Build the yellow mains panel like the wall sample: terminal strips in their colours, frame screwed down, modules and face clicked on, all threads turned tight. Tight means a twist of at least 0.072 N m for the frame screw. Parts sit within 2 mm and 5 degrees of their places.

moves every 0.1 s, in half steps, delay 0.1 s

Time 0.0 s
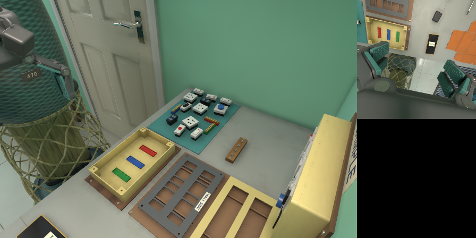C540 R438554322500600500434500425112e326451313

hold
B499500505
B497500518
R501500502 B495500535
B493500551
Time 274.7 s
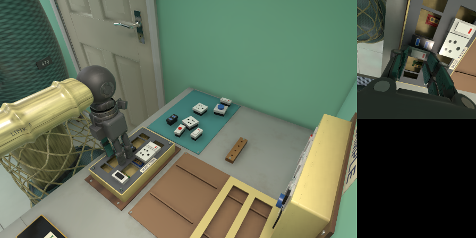C540 R452621359501600501580500440043e371561269

R500512500
R500504500
R500498500
R500496500
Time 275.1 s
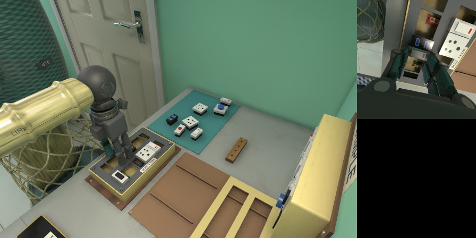C540 R452621359500600501580500440043e371561269

hold
hold
R500496500498500501510
R500496500498500501507
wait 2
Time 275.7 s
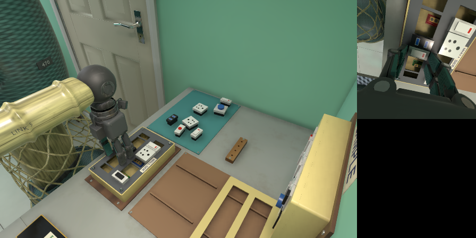C540 R452621359500600500580500440050e372560269

R499492502
R500478500e500498500
R512468509500506500500
R534470527500516500500
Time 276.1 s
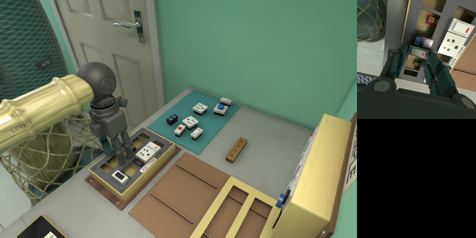C540 R452618359500600500580500440050e372560269

R557478544500526500500
R574490556500534500500e587500539
R583496563500540500500e597510550
R583500563500540500500e594506553
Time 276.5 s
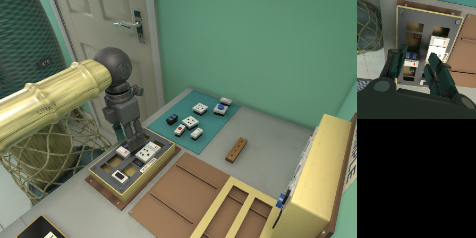C540 R463613367500600500568500427050e386558275

R585500563499540498500e587502554
R585500563499542498500e586502559
R585498563501542498500e581504562
R585500563501540498500e578504566
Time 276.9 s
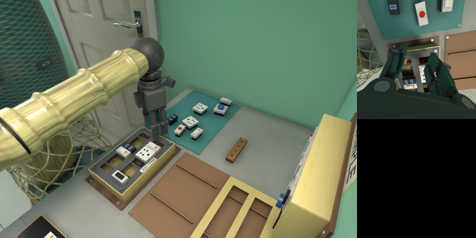C540 R481613381499600500542500409050e406559288

R583500563501540498500e574500567
R583500563501540498500e571502570
R583500563499540498500e568504573
R585500561499542498500e565502577
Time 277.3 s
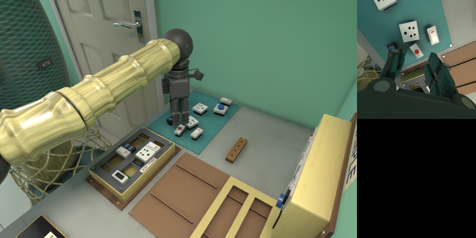C540 R499613394499600500513500401050e422559302

R585502563501542498500e560500578
R585500561501540498500e556496579
R583500561499540498500e555500584
R585500563499540498500e553496590
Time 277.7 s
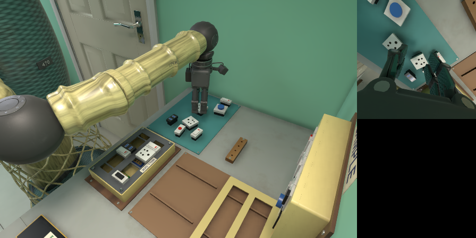C540 R518613408499600500483500402050e436559320

R576508557501538498500e543502581
R563522545501532496500e534510569
R544534530499520496500e519516546
R519538513499508498500e509518523
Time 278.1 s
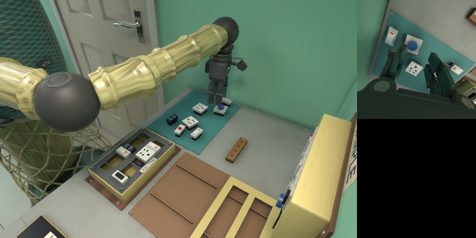C540 R534615420499600500456500410050e446560338

R506528502501502498500e501518504
R501512496e497510495
R499502498
hold
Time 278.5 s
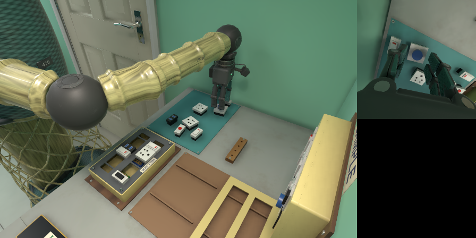C540 R537621422500600500453500412050e447563341

hold
R500512500
R500524500
R499528502
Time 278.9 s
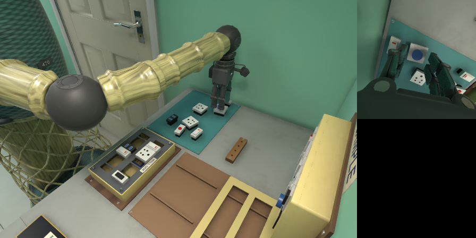C540 R537622422500600500453500412050e447563341

R500524500
R498514499
hold
R500500500
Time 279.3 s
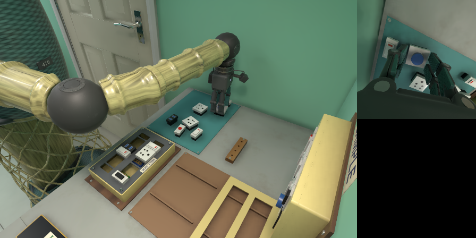C540 R537627422500600500453500412050e447565341

R500500500500500500460
R500500500500500500460
R500500500500500500460
R500500500500500500490
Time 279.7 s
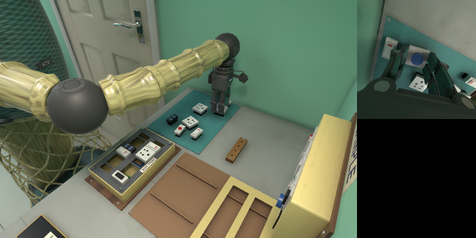C540 R537627422500600500453500412043e447565341

R499500502500500500490
R499500502500500500490
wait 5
R500482500e500500500
R500464500
R498446499
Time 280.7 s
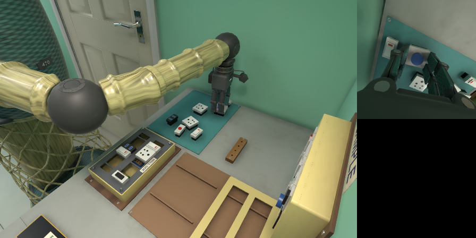C540 R537626422500600500453500412043e447565341

R495434497500498500500e502466494
R479436486500492500500e492468475
R462446472500482500500e482476456
R440468451499472502500e466490431
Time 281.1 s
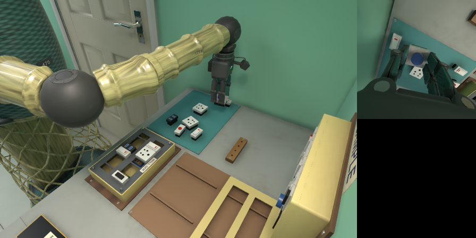C540 R536615421500600500454500411043e446559338

R421486438499464502500e454498414
R412498434499460502500e446502407
R410500431501458502500e438502405
R414500434501458502500e438498414
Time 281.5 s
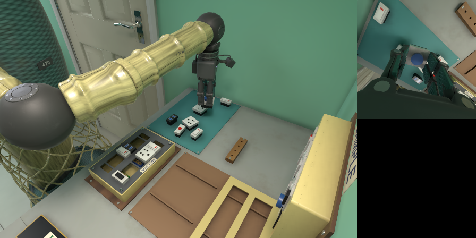C540 R519609408501600500479500402043e437557321

R412502434499460504500e436500419
R412502432499460504500e430504420
R412500432499460502500e427502423
R410500431499458502500e421502424
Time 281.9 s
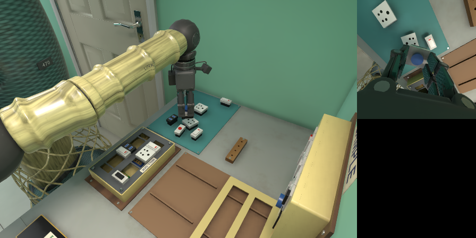C540 R500609394501600500509500400043e423557302

R410500433499458502500e419504429
R412502434499460502500e416498433
R412502434499460502500e415500439
R412500432501460504500e408498439
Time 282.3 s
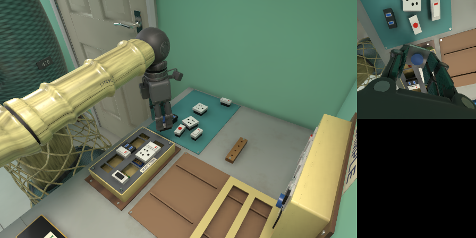C540 R481609380501600500539499408043e405557287

R412500432501460502500e403500444
R412502434499458502500e400502447
R414502434499460502500e399500453
R420510440499464502500e399502457
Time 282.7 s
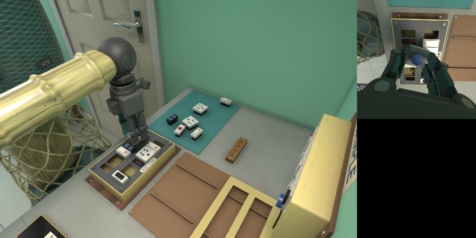C540 R462608365501600500565500424043e384557274

R433518448499468502500e412502467
R459528469499480502500e447506482
R484532490e481512495
R498522499
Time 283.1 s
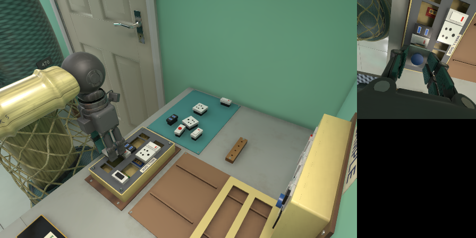C540 R448612354500600500580500440043e366558267

hold
hold
hold
hold
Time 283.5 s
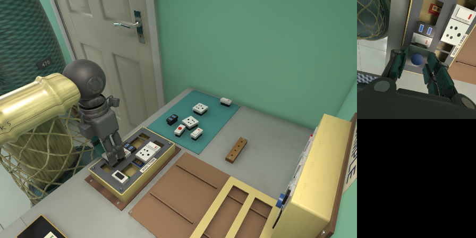C540 R448615354500600500580500440043e365559267

hold
R501500502
hold
R501500502
hold
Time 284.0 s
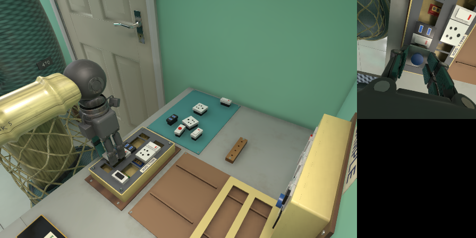C540 R448615354500600500580500440043e366559267

hold
R500506500
R498512499
R498520499
R500524500
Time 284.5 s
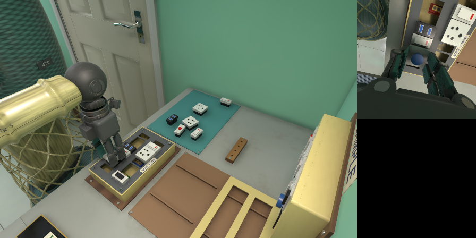C540 R448617354500600500580500440043e365560267

R500524500
R500524500
R500522500e499516502
R500528500
